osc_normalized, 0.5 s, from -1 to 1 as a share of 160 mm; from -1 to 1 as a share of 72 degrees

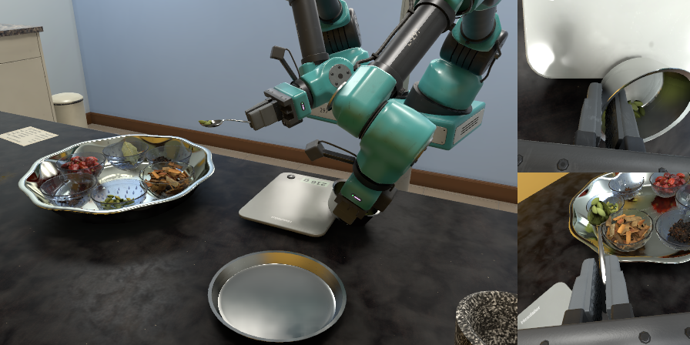R 686 9 158, 85 -41 -33, -44 -90 0, 8. L 709 245 43, -15 -46 -87, -97 -12 23, 9. Camera 1319 566 419, -69 -60 -41, -65 76 0

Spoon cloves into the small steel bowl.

[0.000, 0.000, 0.000, 0.000, 0.000, 0.000, 0.99, 0.001, -0.002, 0.053, 0.053, 0.010, -0.001, 1.00]
